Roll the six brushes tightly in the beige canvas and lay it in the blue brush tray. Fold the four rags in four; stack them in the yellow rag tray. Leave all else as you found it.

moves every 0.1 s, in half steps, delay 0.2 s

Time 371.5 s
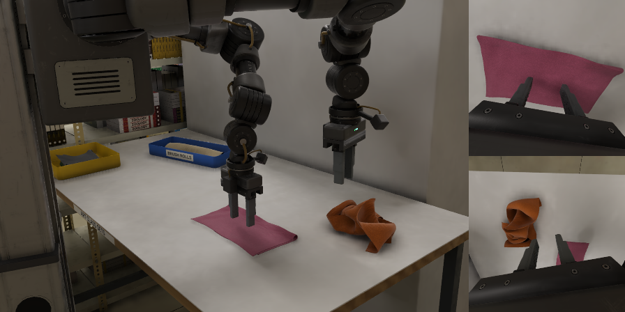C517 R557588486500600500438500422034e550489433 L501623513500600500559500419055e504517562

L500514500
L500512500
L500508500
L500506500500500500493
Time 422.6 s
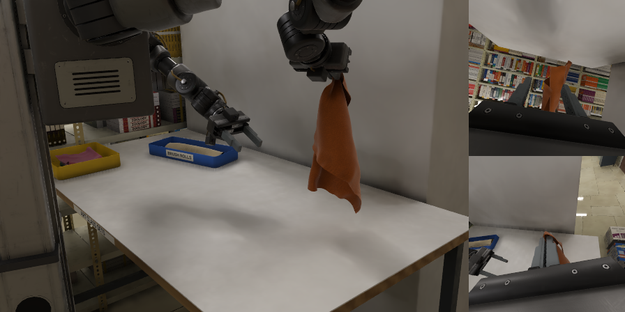C517 R554533504544544578587500451002e549476394 L508583543554542427581500559059e428520626

R481500502500472500500e494508476
R480500503500472500500e495506481
R480500503500472500500
R480500503500472500500
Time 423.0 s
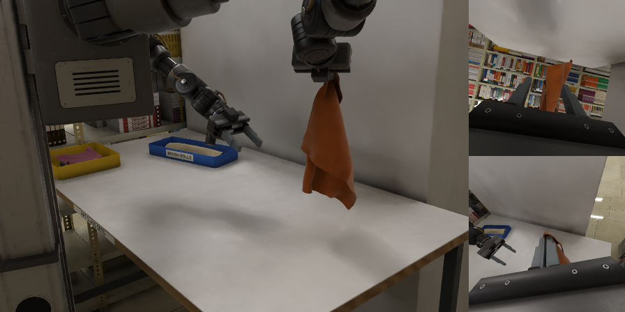C517 R551533505528544585595500469002e548479387 L508583543554542427581500559059e428520626

R481500502500472500500
R480500503500470500500
R480500503500470500500
R480498503500472500500
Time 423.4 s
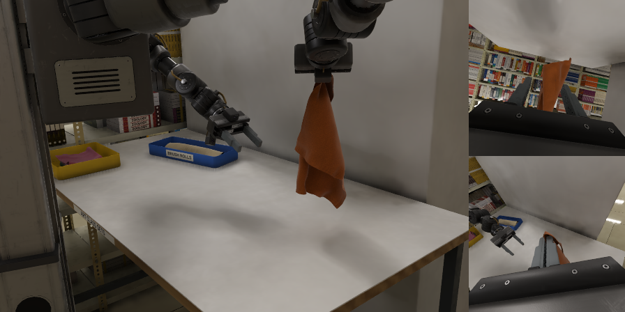C517 R547533505512544589599499487002e547481384 L508583543554542427581500559059e428520626

R481500502500474500500
R486500501500478500500
R488500501500484500500
R494500499500492500500
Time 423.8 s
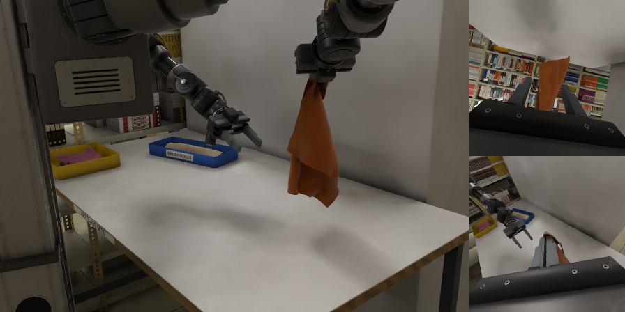C517 R543533506495544590600499506002e547481384 L508583543554542427581500559059e428520626

R497500500
hold
hold
hold
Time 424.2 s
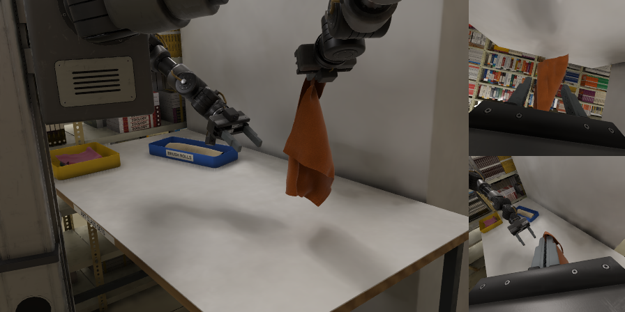C517 R542533506490544589599499511002e547481384 L508583543554542427581500559059e428519626

hold
hold
hold
hold
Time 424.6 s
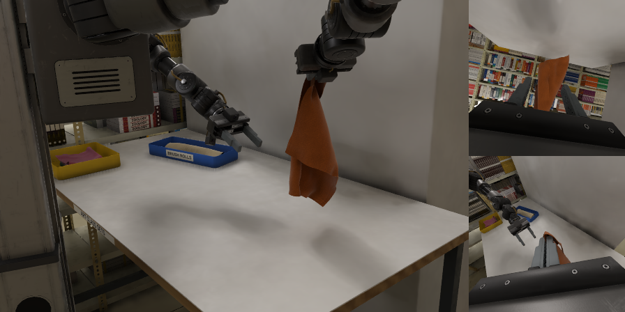C517 R542533506490544589599500511002e547481384 L508583543554542427581500559059e428519626

hold
hold
hold
hold
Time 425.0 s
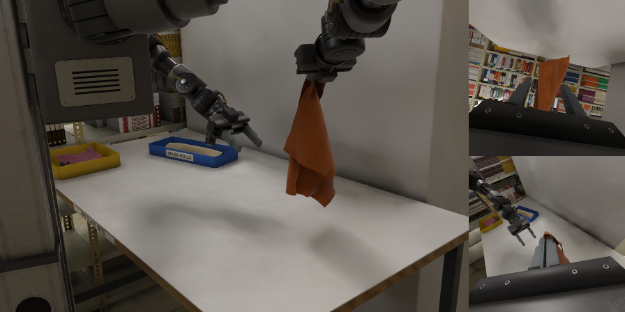C517 R542533506490544589599500511002e547481384 L508583543554542427581500559059e428519626

hold
hold
hold
hold
